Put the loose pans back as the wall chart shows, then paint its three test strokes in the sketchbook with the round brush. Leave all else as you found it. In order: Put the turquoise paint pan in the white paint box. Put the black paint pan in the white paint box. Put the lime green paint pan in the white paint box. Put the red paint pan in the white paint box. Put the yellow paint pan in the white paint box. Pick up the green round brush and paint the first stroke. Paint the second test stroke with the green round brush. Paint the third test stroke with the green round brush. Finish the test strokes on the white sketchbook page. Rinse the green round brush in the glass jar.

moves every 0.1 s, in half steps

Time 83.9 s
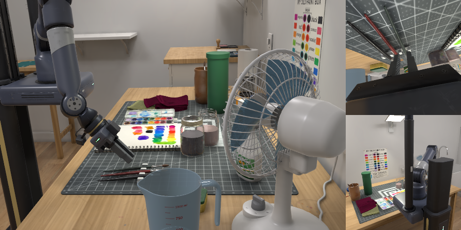C517 R464607487567574496506500600019e415483513

R500530507
R499534506
R499530503
R500522500
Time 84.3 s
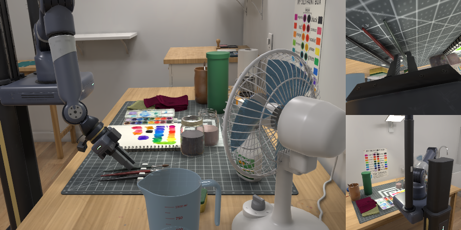C517 R464614488567574496506500600019e416489510

R500512500
hold
hold
hold
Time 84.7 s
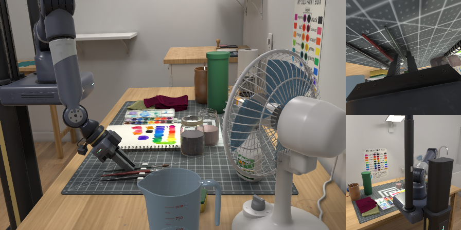C517 R464616487567574496506500600019e416490510

R499498503500500500481
hold
hold
hold
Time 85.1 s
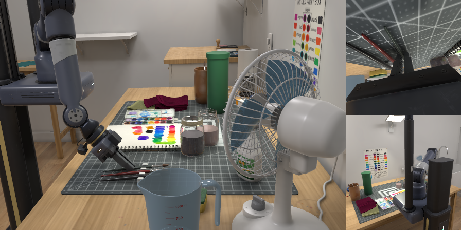C517 R464616488567574496506500600007e416490510

hold
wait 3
R500468500498500501500
R498436501497498502500
R497412502494494506500
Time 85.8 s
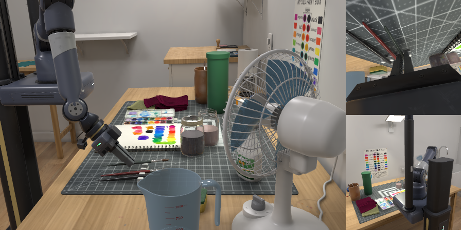C517 R464611487567574496506500600007e415484512

R497400502493490512500
R498392504490488514500
R500396507488488515500
R505402518488486515500
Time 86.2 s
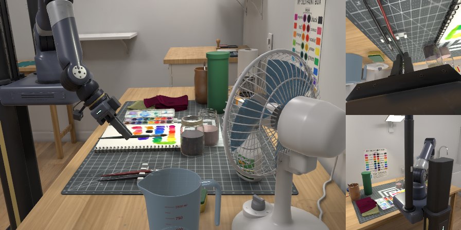C517 R464590488561579496498507600007e413464525

R509412528488484518500
R511436531485482520500
R511458531482480524500
R512472533481480525500
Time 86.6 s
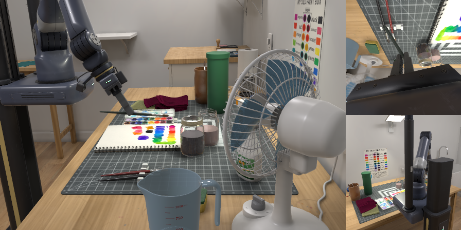C517 R466572494548588493482517597007e413451539

R515476536481478525500
R516480542481478525500
R519484543482480524500
R525484544482480524500
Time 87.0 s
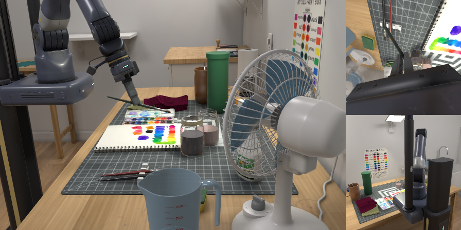C517 R470568502532594487463526589007e416446550

R531484542481478525500
R539482544481478525500
R542484541482480524500
R544486538481480525500
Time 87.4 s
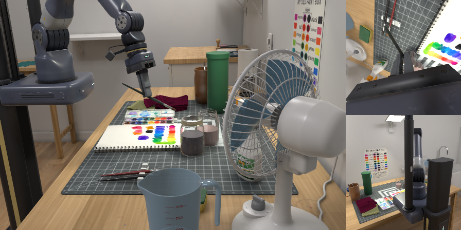C517 R478565511517596477444528578007e422445559

R544486533481478525500
R546486529482478524500
R549486527482480524500
R552486528482480524500
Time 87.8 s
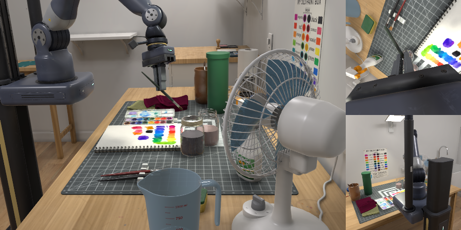C517 R489562518504594466428526564007e431448565

R556484530481478525500
R561484529480478523500
R564486527481480522500
R566486526482480524500
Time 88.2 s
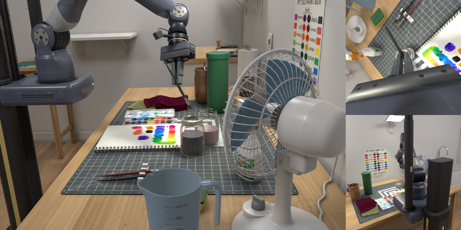C517 R503558524493588453414519548007e442455571

R567484528481478525500
R567484528480478523500
R566484526481478522500
R564488524482480524500
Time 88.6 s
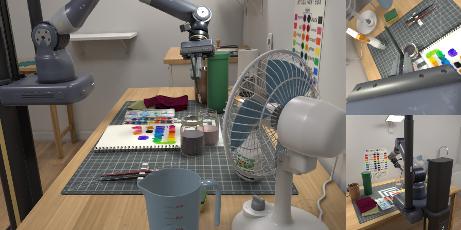C517 R518555530486578439405508531007e453466577

R557492524485482520500
R533498514491488511500
R509498503
hold
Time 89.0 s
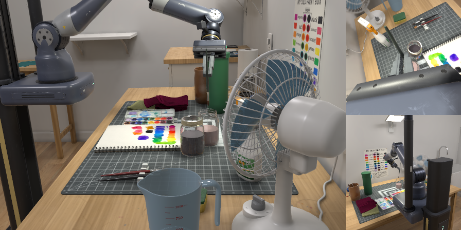C517 R526554533484572432403500523007e459474581

R497498499500500500500
hold
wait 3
R498500497
hold
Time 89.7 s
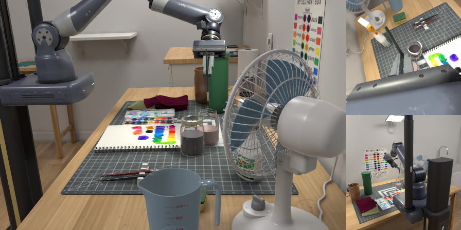C517 R526555533484572432403500523007e459474581

hold
R497498499
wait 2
R498534508
R499570517
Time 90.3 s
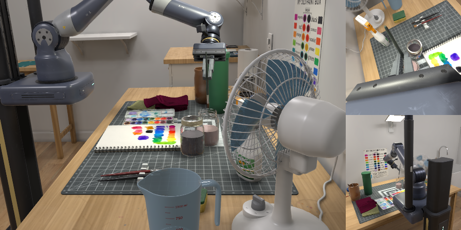C517 R526560534484572433403500523007e460475581

R502588518
R504584517
R504586517
R502578513
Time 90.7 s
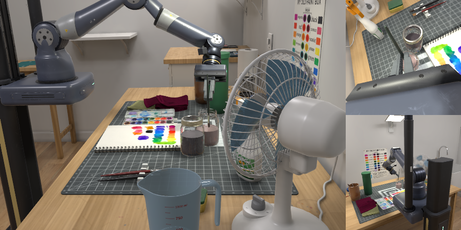C517 R527579537484572432403500523007e466487583

R487548502
R473516492
R484498480
R504498473
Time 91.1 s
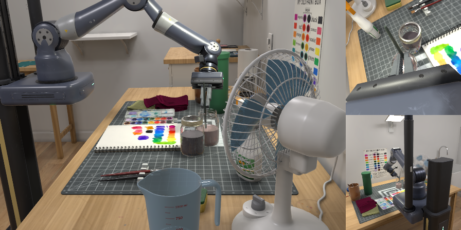C517 R524583535484572432403500522007e466488582

R521498488
R526490507
R513454508
R494416499
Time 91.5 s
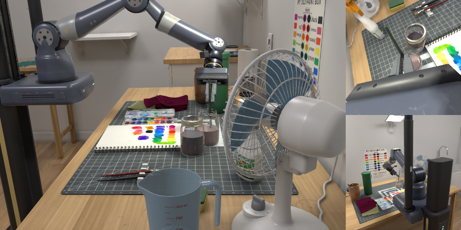C517 R528576535485572432403500522007e467490581

R485396496
R483398497
R481416511498500501500
R472436531497498502500
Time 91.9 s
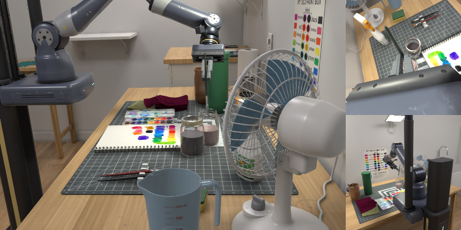C517 R525557536485572432402500522007e460475582

R461472557498494504500
R453500580498494504500
R449514589496494505500
R449516589496494505500
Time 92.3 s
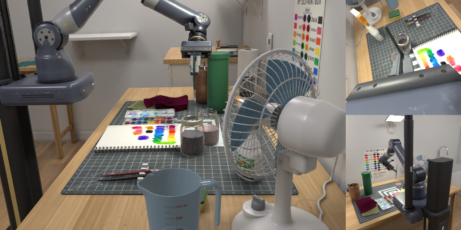C517 R515557554486569429401497517007e455467591

R446516589496494505500
R446516589496492505500
R448516588498492504500
R448516591498494504500
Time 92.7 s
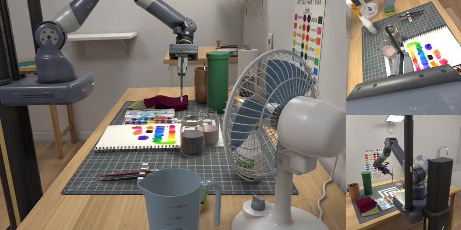C517 R504560574489567426401495511007e451463603

R449514589498496504500
R448514588498494504500
R448516588498494504500
R448520588496494505500
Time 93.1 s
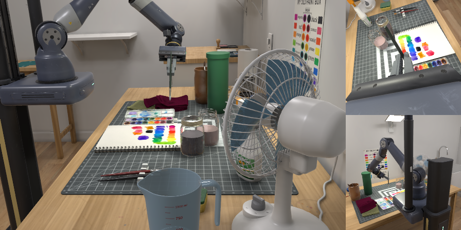C517 R494564594490565424400492506007e447463615

R455540576496494505500
R465562562498494504500
R480584535
R492588513500498500500
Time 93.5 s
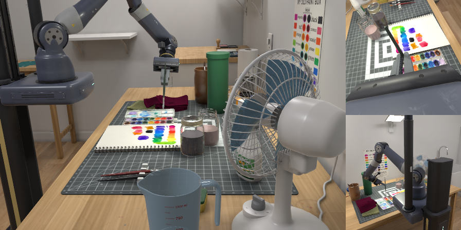C517 R488579605491563422401490503007e448471626

R496558501
R499518498
R499500498
hold
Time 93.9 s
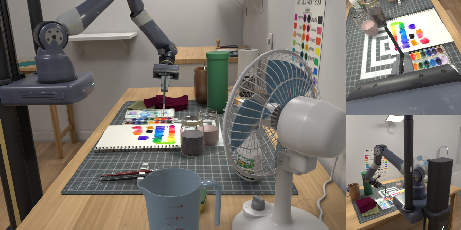C517 R488584605492563423401490503007e451477628

hold
R497508499498500501500
R497518499497500499500
R499518498497500499500
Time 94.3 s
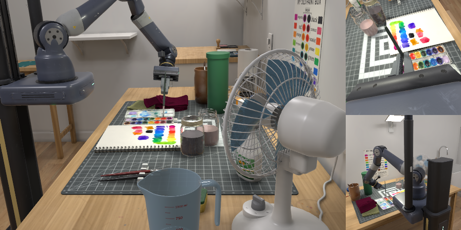C517 R488586606492562422401490503007e451479629

R498512497
hold
hold
hold
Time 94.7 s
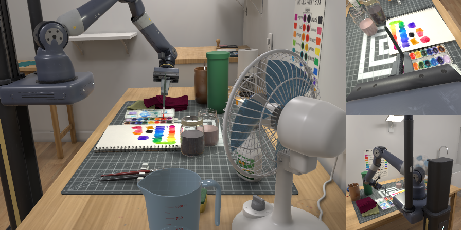C517 R488588606492561421401490503007e452480629

R496500498
R494500499
R496500498
R502496499
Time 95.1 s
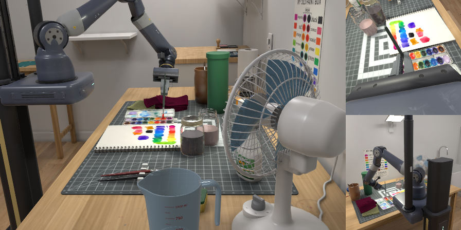C517 R487588606492561421401490503007e452480629

R501476497
R496452493
R478440481501500502500
R458442466501500504500
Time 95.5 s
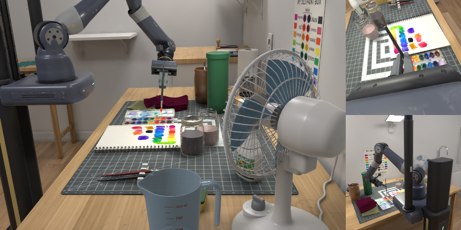C517 R485578603491562422401489502007e449473627

R438462447499500506500
R425486435499500506500
R419498429499500506500
R417500430499502506500
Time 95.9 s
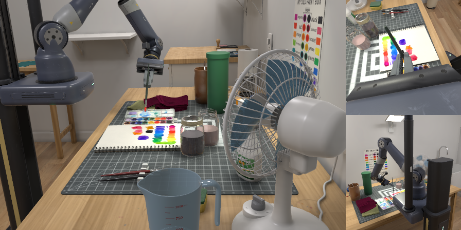C517 R471575592489561421401486502007e443462621

R416498429500502507500
R417498430500500507500
R417500430500500507500
R422508434
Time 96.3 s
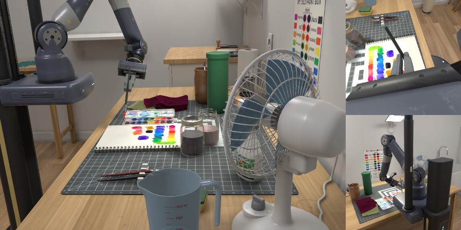C517 R452575577486560421402480502007e441457615

R443540451501500504500
R466568470
R484552487
hold
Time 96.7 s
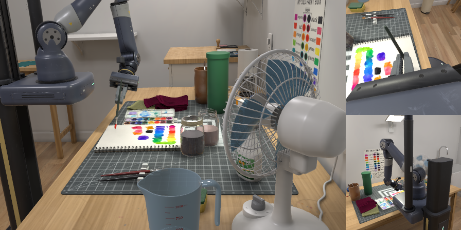C517 R444585570485560421402478502007e448465614

hold
hold
hold
R499506498
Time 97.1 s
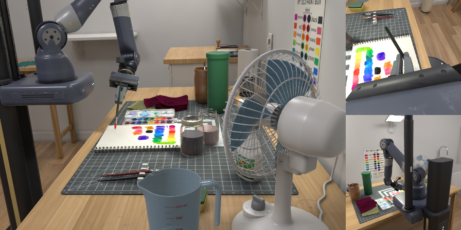C517 R444585570485560422402478502007e448465614

R499512498
R499512498
R500510500
hold
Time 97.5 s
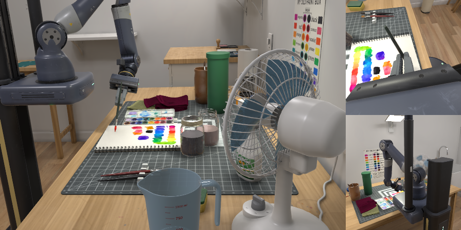C517 R444587570485560421402478502007e450467615

hold
hold
R512504497
R525504498
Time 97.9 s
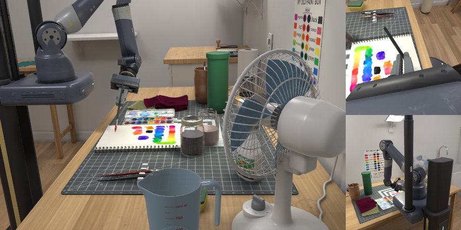C517 R445587570484560421403477503007e450467615

R532502498
R533502499
R532502498501500497500
R531498499
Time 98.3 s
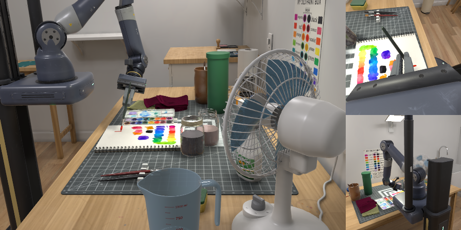C517 R452587569483560421403477503007e452468613

R523482499
R513458498
R506428498502500499500
R508408494501502497500
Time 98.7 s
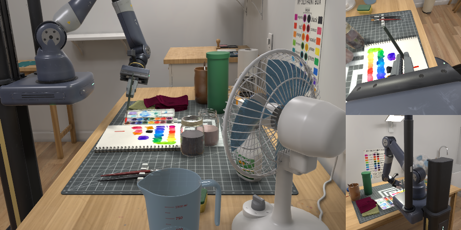C517 R455579569485561422402478502007e446460610

R531412482501506494500
R558432468501508494500
R580456458503506493500
R591476453502506492500
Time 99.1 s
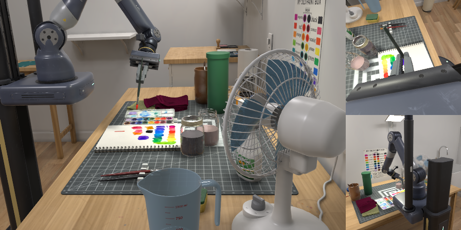C517 R469563562484563424402483507007e439451601

R596482453502506492500
R596484453503506491500
R596484453503506491500
R594484454503506491500
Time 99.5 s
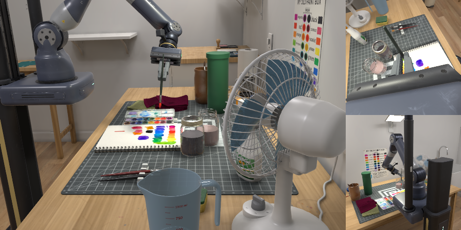C517 R490560552483566426401489512007e444455593

R594484454503508491500
R594484454503508491500
R592484455503506491500
R594484454503506491500
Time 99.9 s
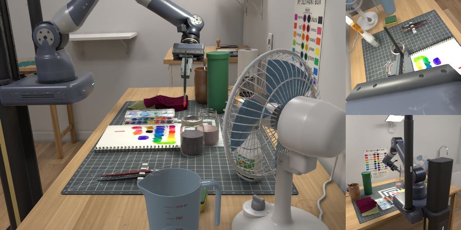C517 R508557543483568429402494518007e452463587

R594486454503508491500
R586496459503506491500
R556530479500504493500
R521568503
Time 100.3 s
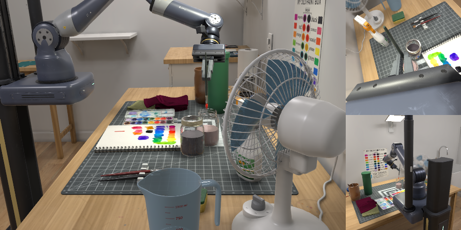C517 R526560535483571431403500523007e460476582

R504586514
R503588515
R504588514
R502578511
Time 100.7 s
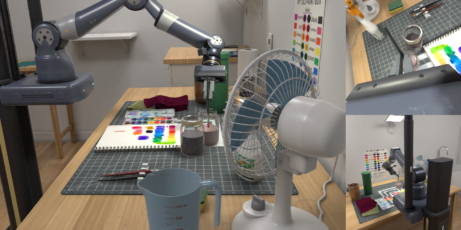C517 R527577537484570431403500523007e466488583

R485548503
R474516493
R484498480
R503498472
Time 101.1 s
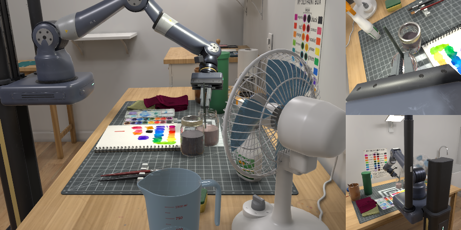C517 R524583535484570431403500523007e466489582

R520500487
R524500510
R507498524
R488498525
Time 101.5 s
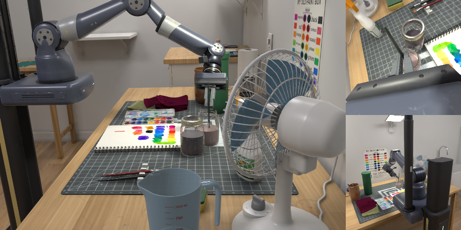C517 R527584537484570431403500523007e468493583

R485496517
hold
hold
hold
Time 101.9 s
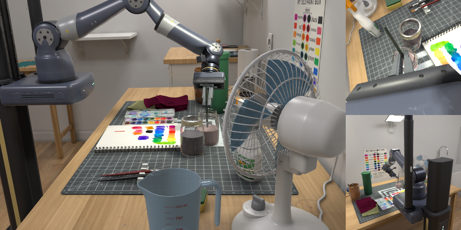C517 R526583539484570431403500523007e467491584

R487498487
R479498476
R495498472
R517500479
